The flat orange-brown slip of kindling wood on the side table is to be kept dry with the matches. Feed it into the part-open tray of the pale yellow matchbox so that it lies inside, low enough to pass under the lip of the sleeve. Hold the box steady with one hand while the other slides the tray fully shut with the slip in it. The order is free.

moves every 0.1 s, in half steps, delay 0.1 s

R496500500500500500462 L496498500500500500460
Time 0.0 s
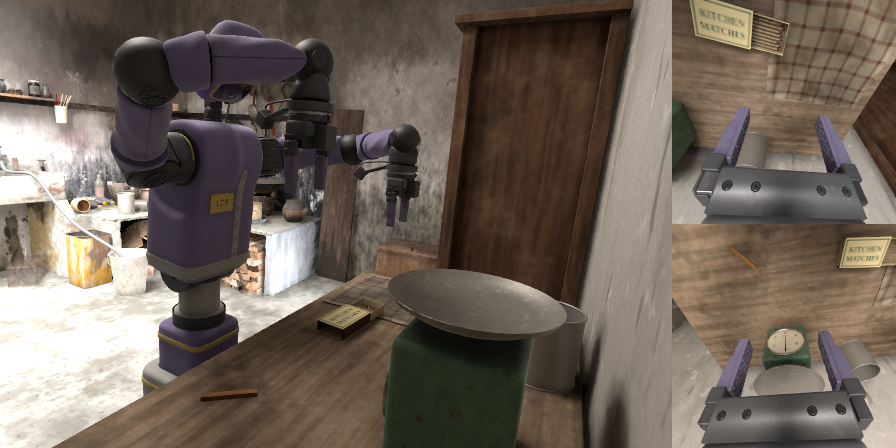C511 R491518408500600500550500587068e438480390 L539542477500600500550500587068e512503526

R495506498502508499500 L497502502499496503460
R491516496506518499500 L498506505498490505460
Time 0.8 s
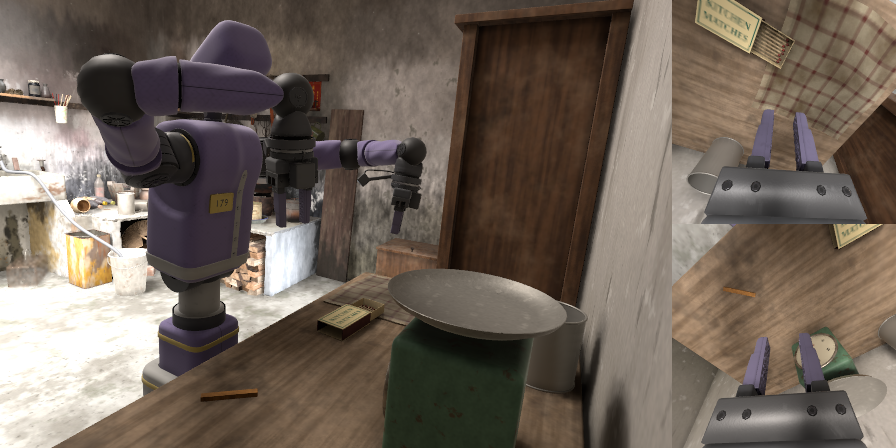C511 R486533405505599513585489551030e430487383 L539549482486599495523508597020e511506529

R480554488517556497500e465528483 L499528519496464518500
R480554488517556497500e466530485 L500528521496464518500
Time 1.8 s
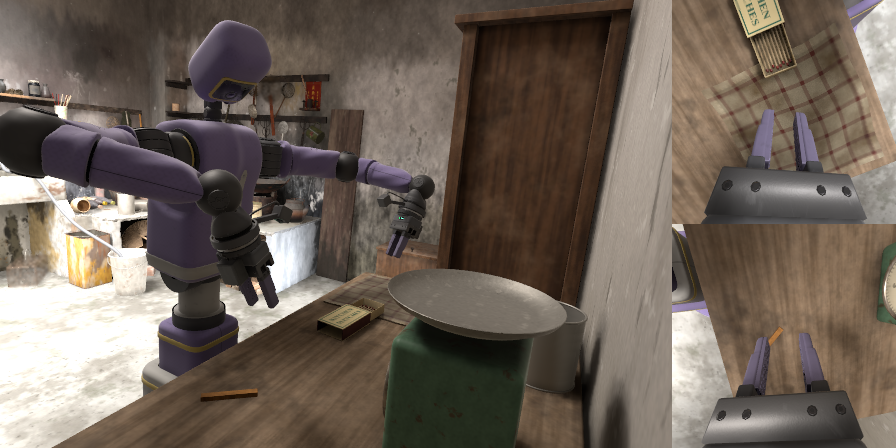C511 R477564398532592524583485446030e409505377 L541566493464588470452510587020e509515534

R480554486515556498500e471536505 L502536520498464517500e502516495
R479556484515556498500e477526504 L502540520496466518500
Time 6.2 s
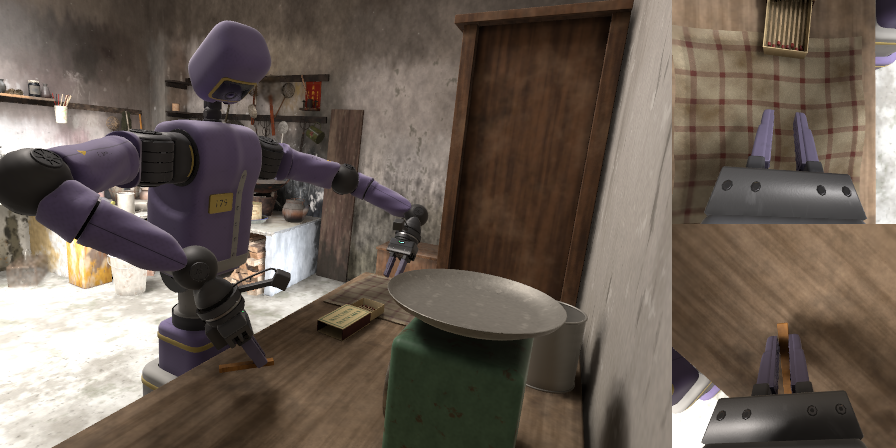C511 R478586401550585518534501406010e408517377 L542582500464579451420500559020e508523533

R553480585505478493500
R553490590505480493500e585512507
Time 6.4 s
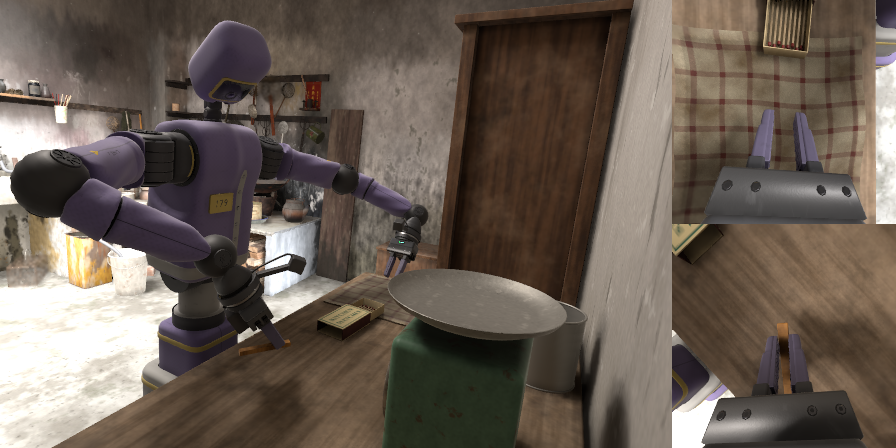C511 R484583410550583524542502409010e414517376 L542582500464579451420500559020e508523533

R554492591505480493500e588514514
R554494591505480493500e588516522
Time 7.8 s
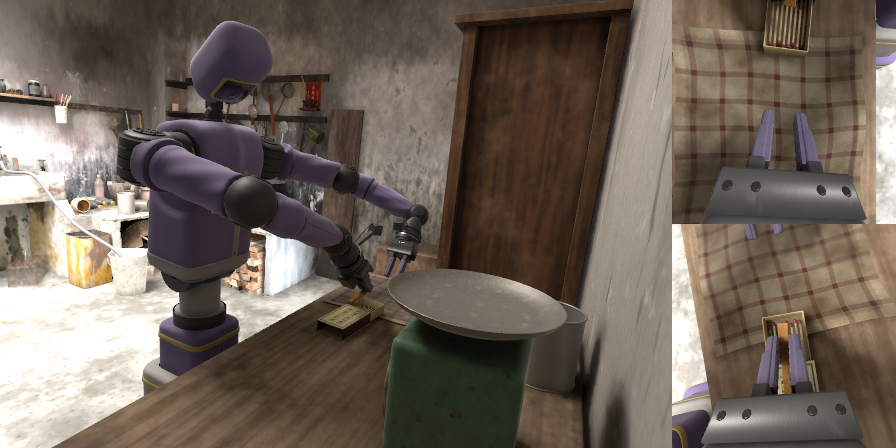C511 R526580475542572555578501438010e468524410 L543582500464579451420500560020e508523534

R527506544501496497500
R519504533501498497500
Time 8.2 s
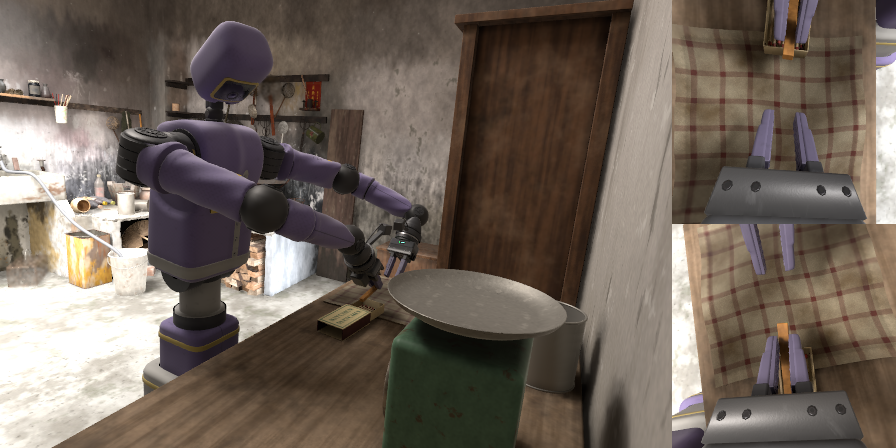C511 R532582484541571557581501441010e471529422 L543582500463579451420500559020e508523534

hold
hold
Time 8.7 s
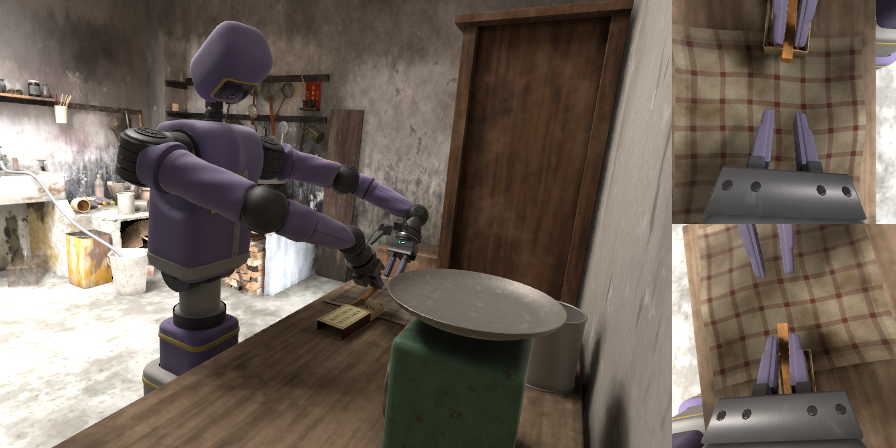C511 R532582484542570557580501440010e471529423 L543582500463579451420500559020e508523534

R492496498
hold
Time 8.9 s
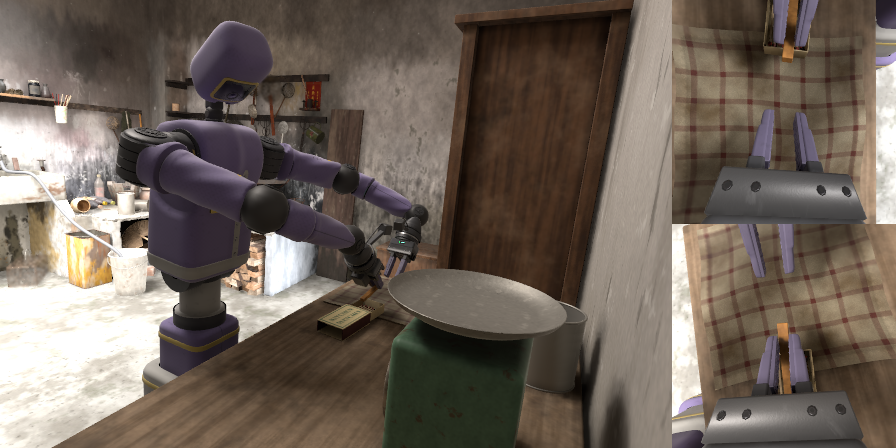C511 R532582484542570557580501440010e471529423 L543582500463579451420500559020e508523534

hold
hold
R492510498499498498500
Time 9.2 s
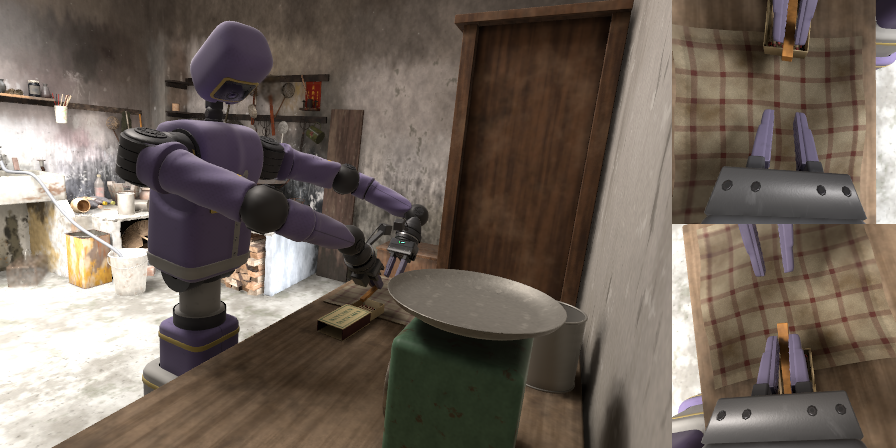C511 R532582484542570557580501440010e471529423 L542582500463579451420500559020e508523534

R489522492
R487524489
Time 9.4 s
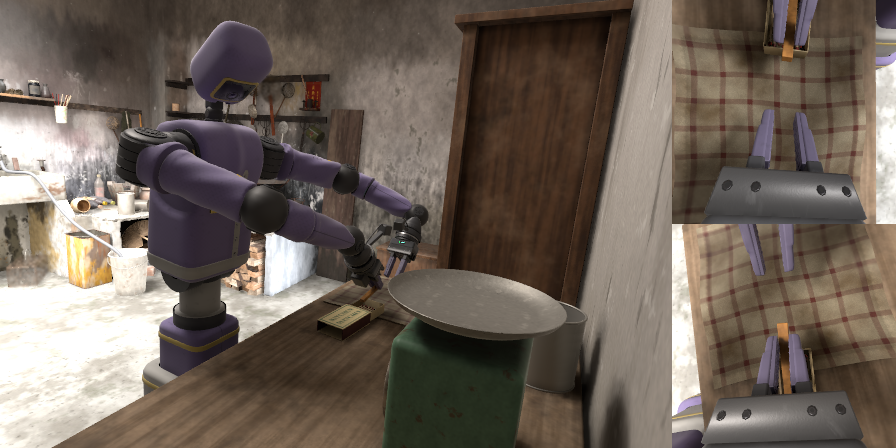C511 R531583484542570557581500441010e471529423 L543582500463579451420500559020e508523534

R486522487
R485514486498500501500
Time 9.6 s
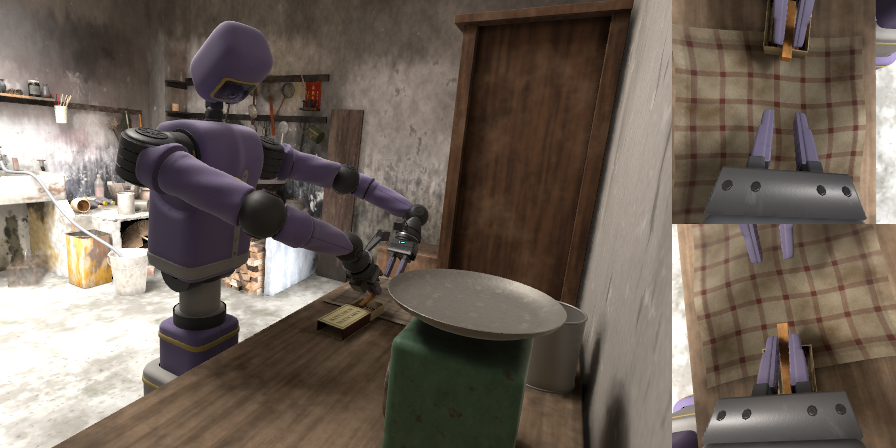C511 R531586483542570557581500441010e470531422 L543582500463579451420500559020e508523534

R481508483495500503500
R481504483495500503500
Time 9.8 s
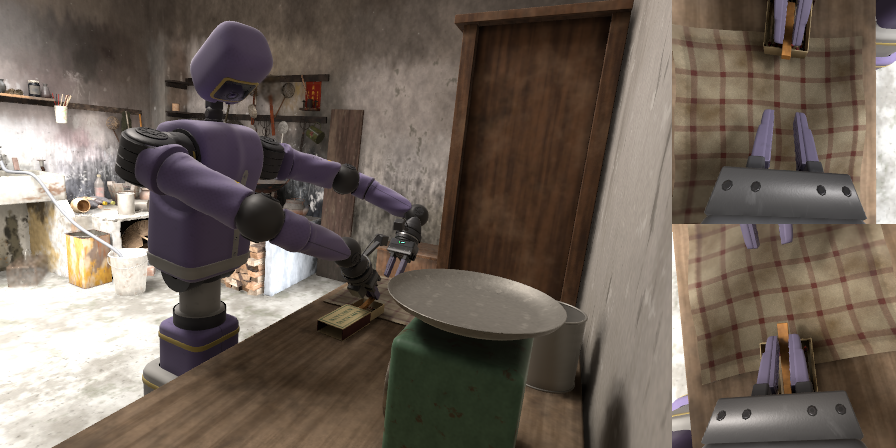C511 R530588481542571557581500441010e469532421 L542582500463579451420500559020e508523534

R482502485495500503500
R484502484493500504500
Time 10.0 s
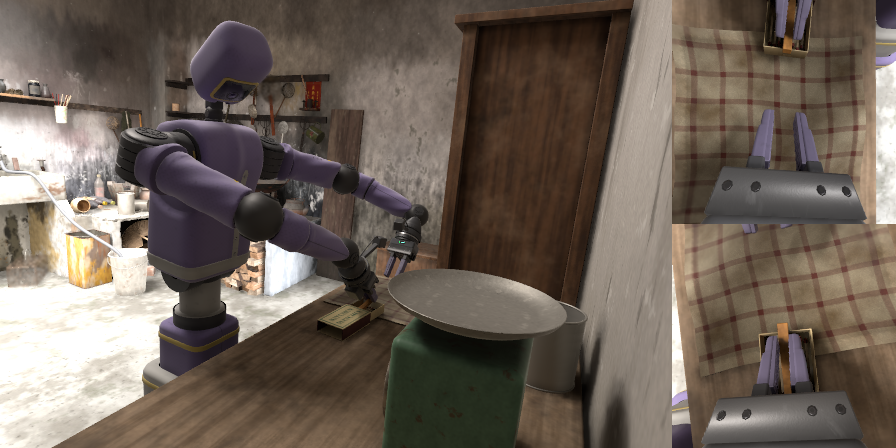C511 R528589479541572556581500441010e469532420 L542582500463579451420500559020e508523534

R485502486494500506500
R487506489489500509500
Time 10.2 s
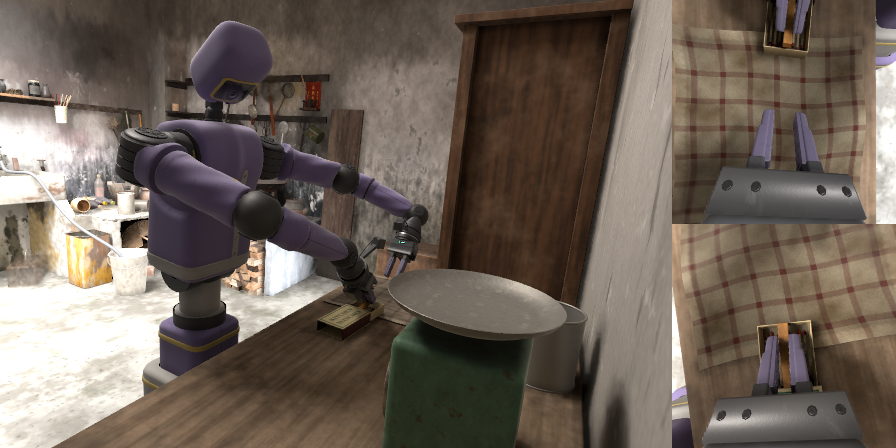C511 R527590477540574554581500441010e469531418 L542582500463579451420500559020e508523534

R489510492482500513500
R492512498482500513500
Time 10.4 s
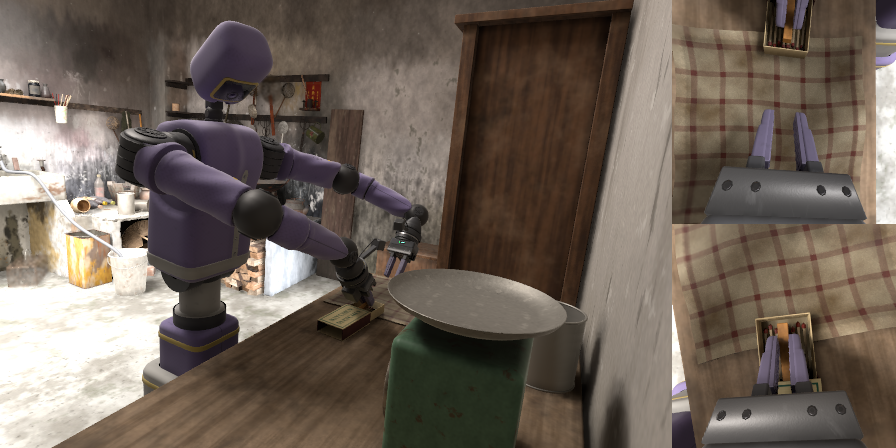C511 R526590476537578551581500441010e469530419 L542582500463579451420500559020e508523534

R493510499485500511500
R495504498491500505500
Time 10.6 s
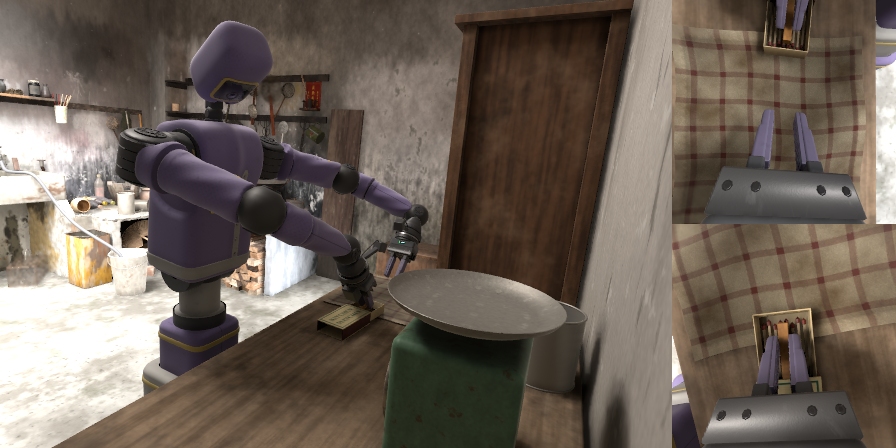C511 R526592476533583545581500441010e470529421 L542582500463579451420500559020e508523534

R495498498497500502500
hold
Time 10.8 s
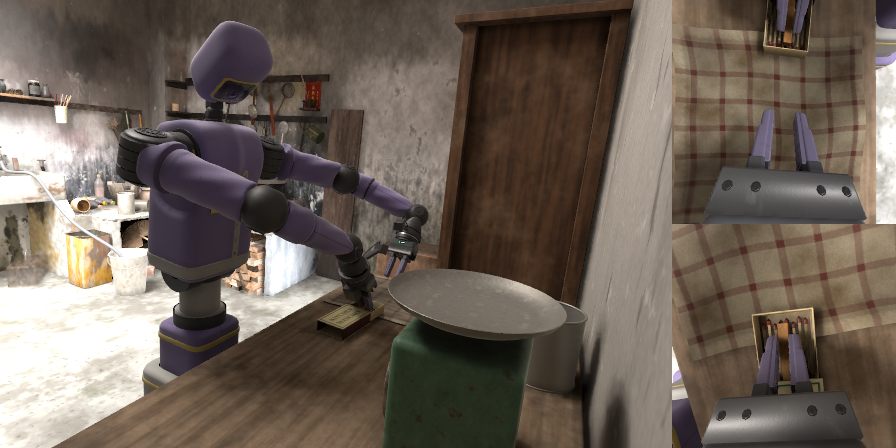C511 R526593476531585542581500441010e471529423 L543582500463579451420500559020e508523534

hold
R496498500500500500510
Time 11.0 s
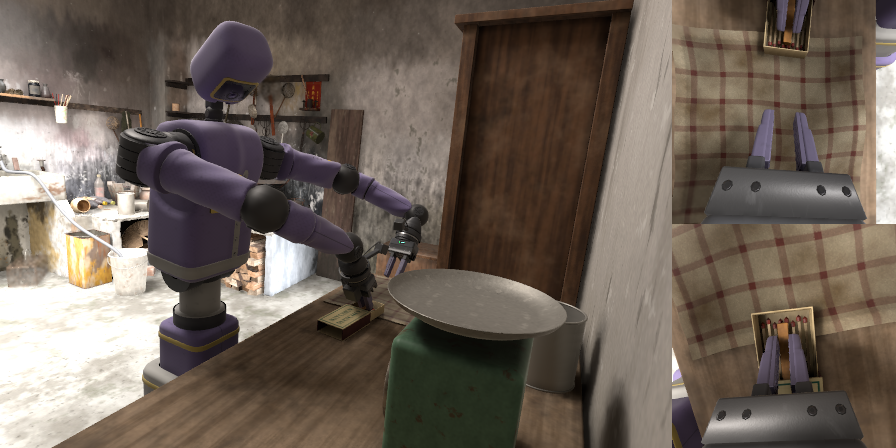C511 R525593476530586542581500441010e471529423 L542582500463579451420500559020e508523534

hold
hold
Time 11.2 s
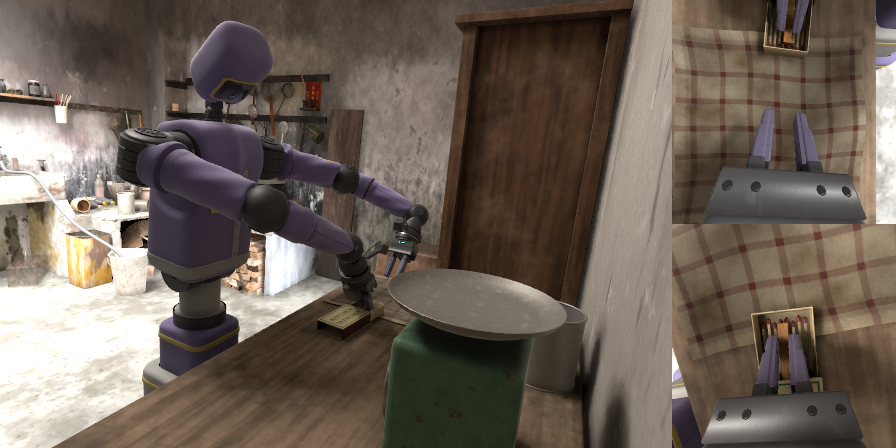C511 R526593476530586542581500441011e471529423 L543582500463579451420500559020e508523534

hold
R495494498
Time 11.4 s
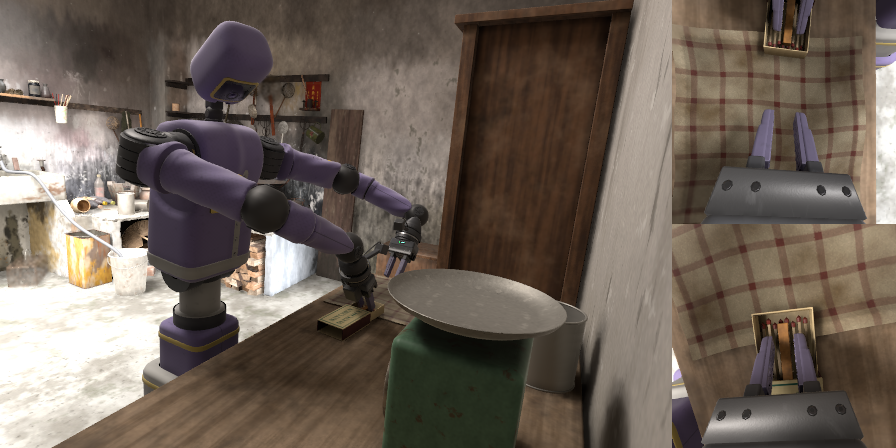C511 R526593476530586542581500441020e471529423 L543582500463579451420500559020e508523534

R494482497
R490468494
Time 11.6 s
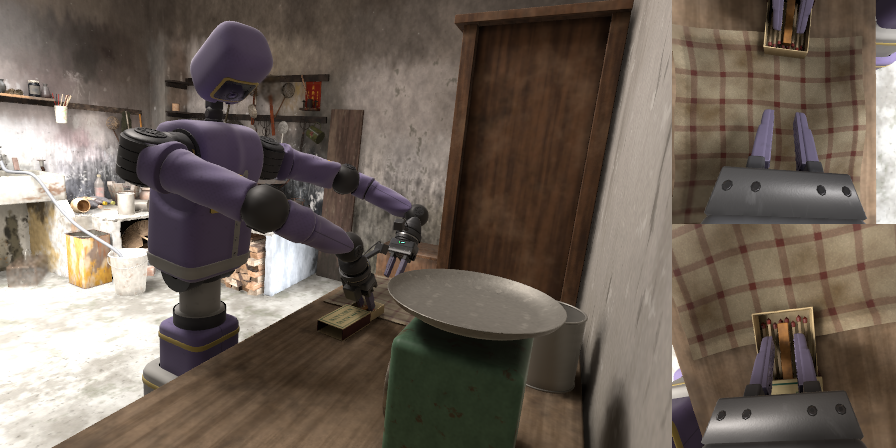C511 R525592476530586542581500441020e471529423 L543582500463579451420500559020e508523534

R488466491
R488470491
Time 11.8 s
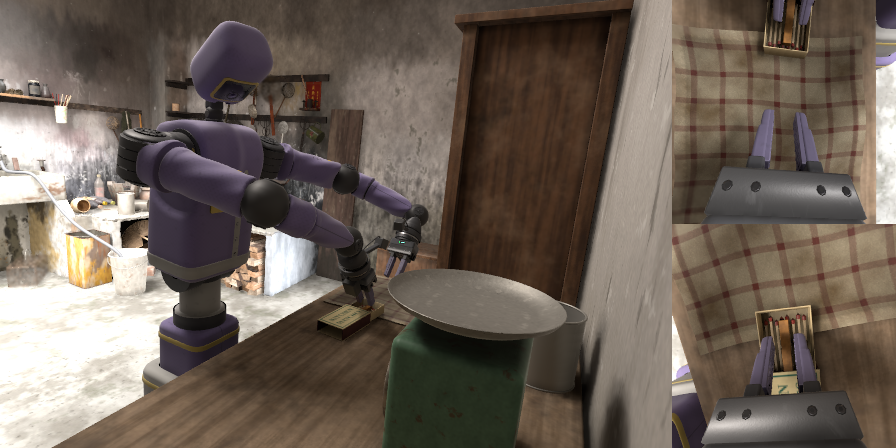C511 R525589475530586542581500441020e471526421 L543582500463579451420500559020e508523534

R492482493
hold
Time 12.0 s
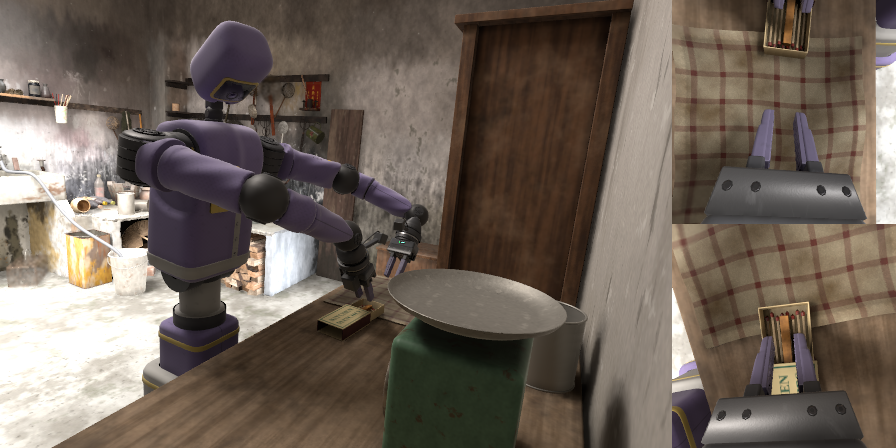C511 R524586474530586542581500441020e471524419 L542582500463579451420500559020e508523534

hold
R484498484503500494540 L486506487
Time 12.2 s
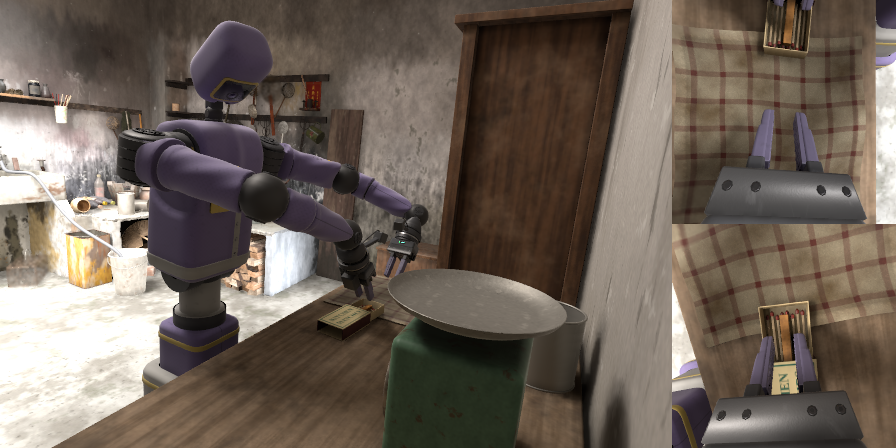C511 R524586474530586542581500441020e471523419 L542582500463579451420500559020e508523534

R470498464505498488540 L478514473
R459498447507498484540 L470522459500498500500
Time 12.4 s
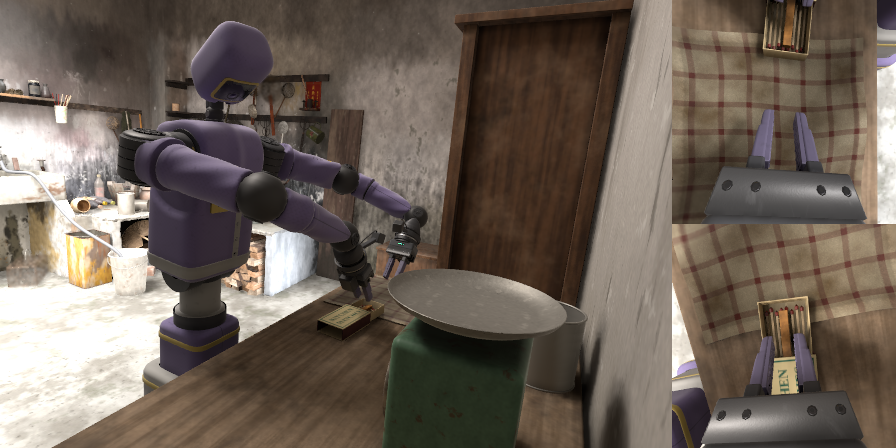C511 R522586472533584543581498441022e470523416 L541584498463579451420500559020e508523534

R448498437511500482538 L467528454
R445498435513498481500 L467530459
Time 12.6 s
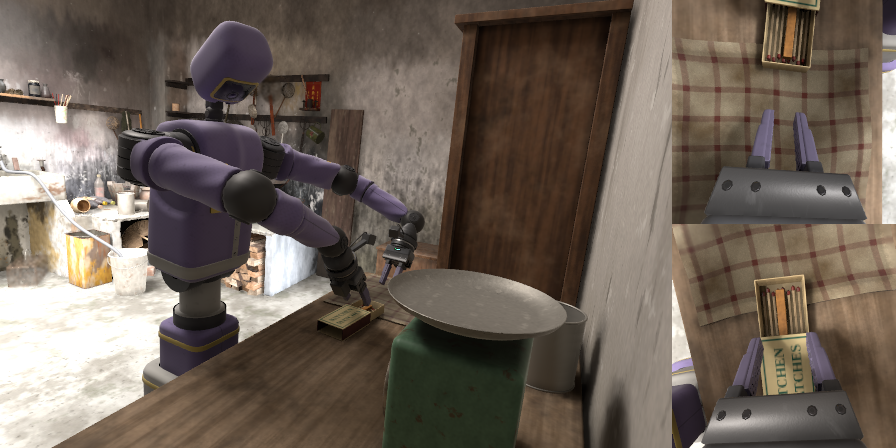C511 R518586465538580546581495442051e467522409 L538587493464579450419500559020e507524534

R445500439513498481500 L472530467
R456500454509500483500e445514448 L479524475
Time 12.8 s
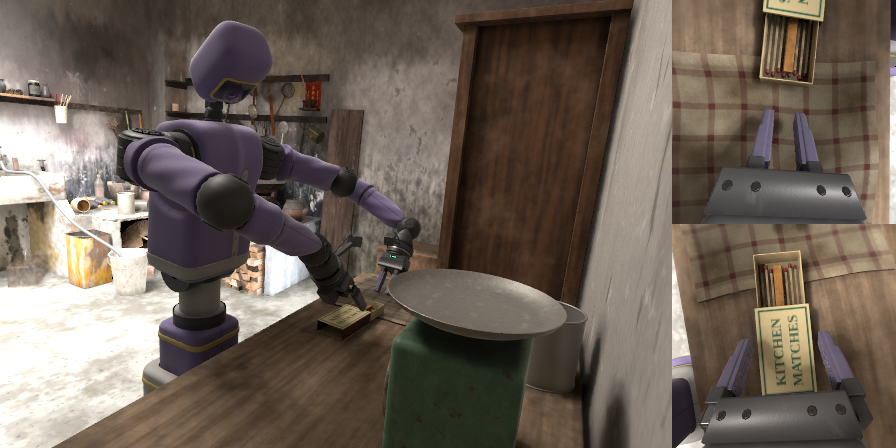C511 R512585458543575550581492442068e461523399 L535590489464579450419500559020e507526534

R468500468506500490500e464506470 L486518483
R484500484 L491510492
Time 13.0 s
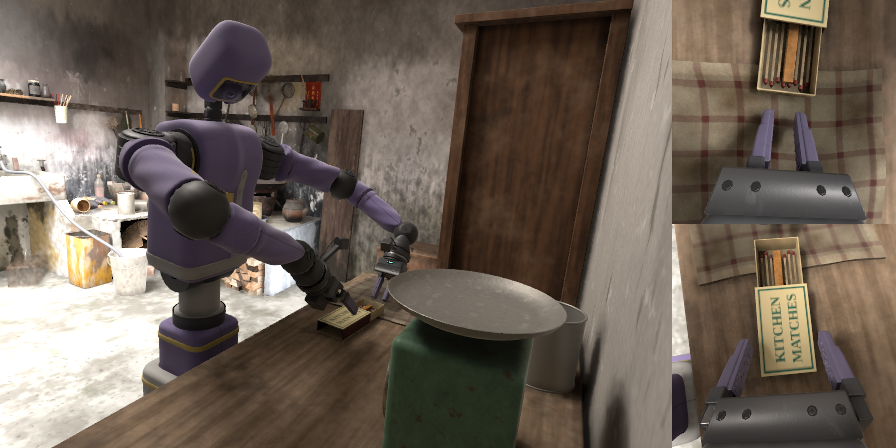C511 R508585453548571552580489442068e453525392 L533593486464579450419500559020e507527533

R493500495
R496500500
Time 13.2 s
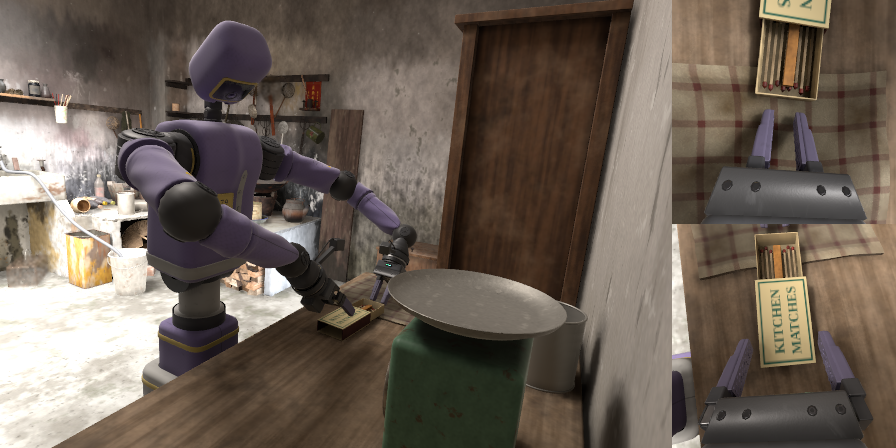C511 R507585452548570553580489442068e451525390 L533594486464579450419500559020e507528533

hold
hold
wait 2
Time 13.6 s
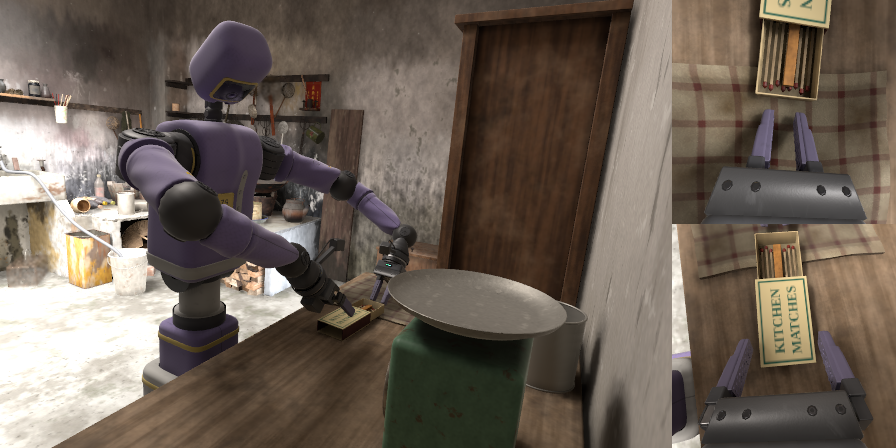C511 R507585452548570553580489442068e451525390 L533594486464579450419500559020e507528533

R498500501
L496498500
hold
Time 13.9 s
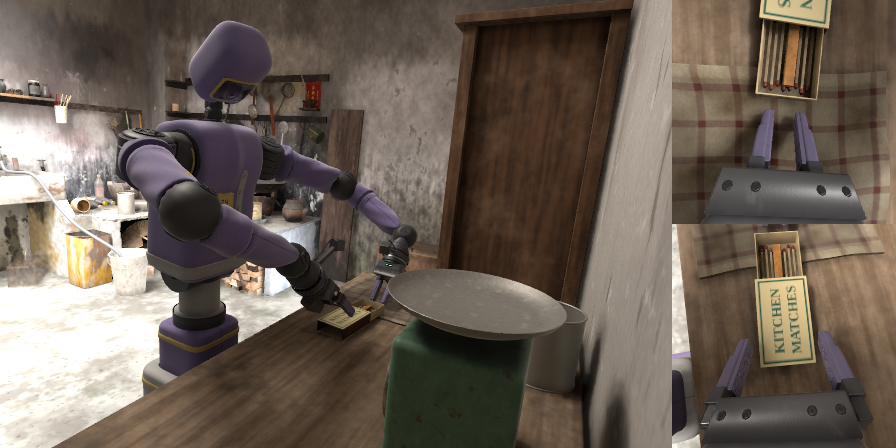C511 R507586452548570553580489442068e451525390 L533594486464579450419500559020e507528533

hold
R496508500
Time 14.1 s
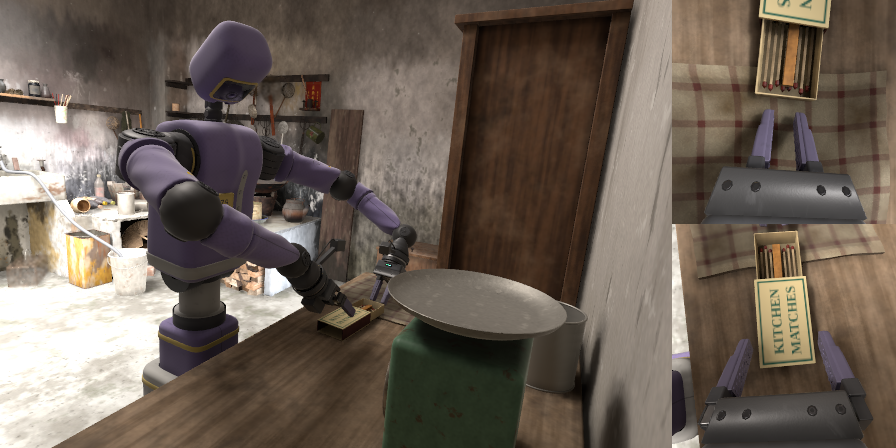C511 R508586452548570553580489442068e451525390 L533594486464579450419500559020e507528533

R496516500
R498514501
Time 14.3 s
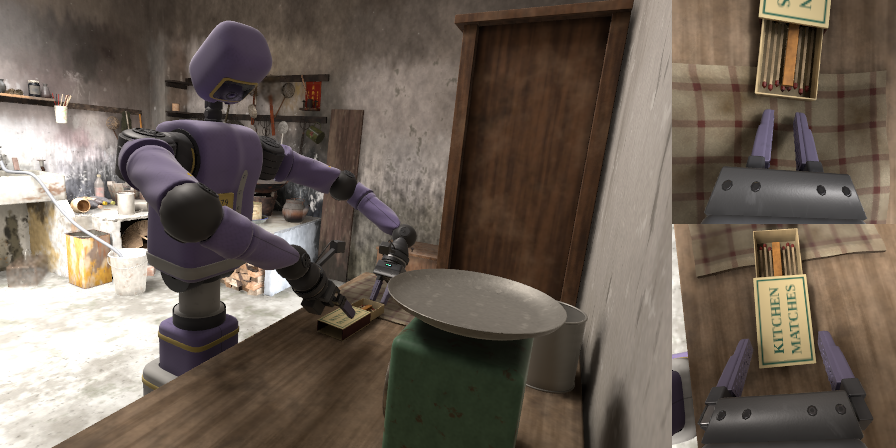C511 R507587452548570553580489442068e451526391 L533594486464579450419500559020e507528533

R501510497501500497500
R501508497
